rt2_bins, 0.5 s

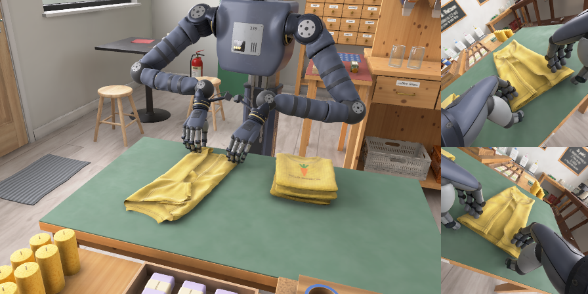R 407 -33 19, 8 16 -98, 99 8 10, 34, tips 15 23 124, 21 71 125, 4 71 125, -12 72 122, -28 74 109. L 410 104 19, 8 -17 -98, -99 10 -9, 34, tips 15 -22 124, 21 -71 125, 4 -71 125, -13 -72 122, -28 -74 109. Base. Camera 1448 556 583, -81 -40 -43, -45 89 3

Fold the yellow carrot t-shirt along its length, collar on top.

0 129 128 127 128 121 128 192 129 135 126 128 124 127 128 125 127 128 123 128 128 123 128 129 128 128 128 121 128 191 129 120 126 128 132 127 128 130 127 128 133 128 128 133 128 128 128 128
